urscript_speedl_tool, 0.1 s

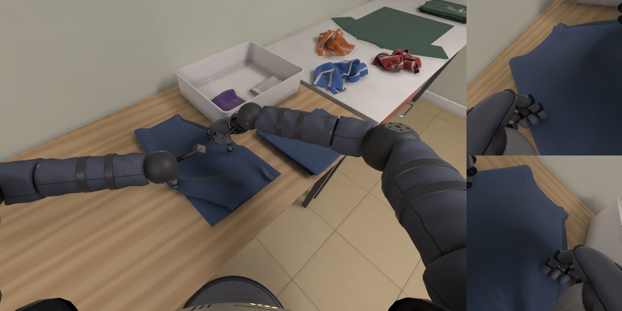R -46 568 480, -2 100 1, -74 -3 67, 72, tips 15 3 124, 21 90 126, 4 90 125, -12 91 122, -27 91 109. L -203 566 352, -1 100 2, 54 3 -84, 71, tips 15 -4 124, 21 -90 125, 4 -90 125, -12 -91 121, -27 -89 109. Base. Head 0 53. Camera 1390, 0 80 61, 100 0 0

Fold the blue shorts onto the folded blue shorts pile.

speedl(in_tool([0.001, 0.004, 0.021, 0.00, 0.00, 0.00]), a=5) # right
rq_move(64) # right
set_thumb([0.000, 0.000, 0.000]) # right
set_index([0.000, 0.000, 0.000]) # right
set_middle([0.000, 0.000, 0.000]) # right
set_ring([0.000, 0.000, 0.000]) # right
set_little([0.000, 0.000, 0.000]) # right
speedl(in_tool([0.000, 0.000, 0.000, 0.00, 0.00, 0.00]), a=5) # left
rq_move(67) # left
set_thumb([0.000, 0.000, 0.000]) # left
set_index([0.000, 0.000, 0.000]) # left
set_middle([0.000, 0.000, 0.000]) # left
set_ring([0.000, 0.000, 0.000]) # left
set_little([0.000, 0.000, 0.000]) # left
set_base([0.000, 0.000, 0.00])
set_head([0.00, 0.00])
